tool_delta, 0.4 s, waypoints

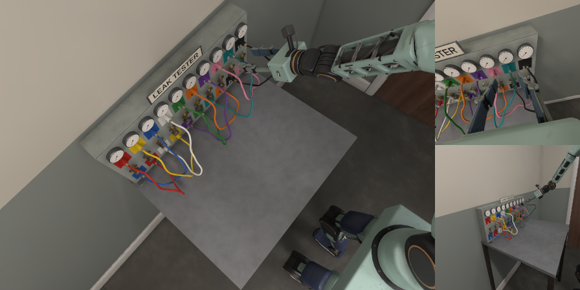R 37 691 552, -64 54 54, 65 0 76, 55. Base. Camera 938, -9 93 36, 100 10 0

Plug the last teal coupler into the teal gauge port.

R473475405499499500500 B500500500
